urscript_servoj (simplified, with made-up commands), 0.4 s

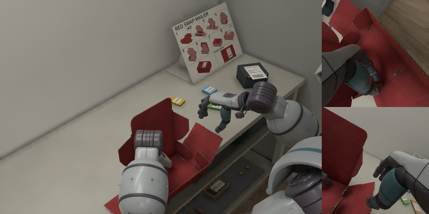R joints 38 25 -17 137 8 -88 36, 625 -158 178, 28 9 -96, 96 -6 27, 61, tips 21 17 154, 30 98 154, 6 98 155. L joints 63 36 -47 108 53 -80 -46, 671 122 31, 28 31 -91, -4 95 31, 65, tips 18 -33 155, 29 -51 145, 3 -185 131. Torso joints 444. Base. Camera -90 835 1154, 56 -57 -60, -71 -70 0
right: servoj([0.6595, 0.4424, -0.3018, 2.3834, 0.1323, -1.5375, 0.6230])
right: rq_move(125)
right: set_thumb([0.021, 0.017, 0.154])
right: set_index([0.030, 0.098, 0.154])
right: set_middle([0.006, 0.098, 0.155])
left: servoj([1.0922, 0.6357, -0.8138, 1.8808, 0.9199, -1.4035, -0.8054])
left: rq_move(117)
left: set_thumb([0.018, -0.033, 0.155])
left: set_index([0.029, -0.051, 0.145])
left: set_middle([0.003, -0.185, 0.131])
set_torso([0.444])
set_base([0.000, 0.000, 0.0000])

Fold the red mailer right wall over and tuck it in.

right: servoj([0.6533, 0.3861, -0.2802, 2.3517, 0.1215, -1.5448, 0.6843])
right: set_middle([0.006, 0.099, 0.155])
left: servoj([1.1231, 0.6085, -0.8656, 1.8501, 0.8614, -1.4722, -0.7840])
left: rq_move(148)
left: set_thumb([0.019, -0.046, 0.154])
left: set_index([0.029, -0.042, 0.139])
left: set_middle([0.007, -0.176, 0.140])
set_base([0.000, 0.000, 0.0005])
